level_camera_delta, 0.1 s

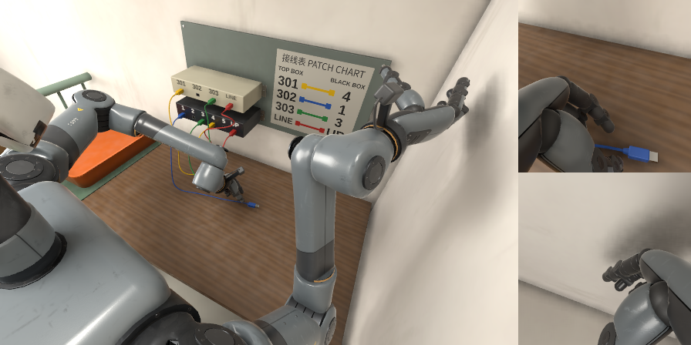R 275 152 398, 23 -26 94, 97 12 -20, 96, tips 17 -13 122, 29 106 123, 6 107 125, -18 107 121. L -37 670 600, 51 86 -2, 27 -19 -94, 14, tips 17 -25 123, 25 -68 125, 6 -44 75, -13 -40 67. Base. Camera 733, 3 68 73, 100 -5 0

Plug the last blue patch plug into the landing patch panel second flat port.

R500500500t500500500 L501499509500500500501t500500500i500500500m500500500r500500500 B500500500
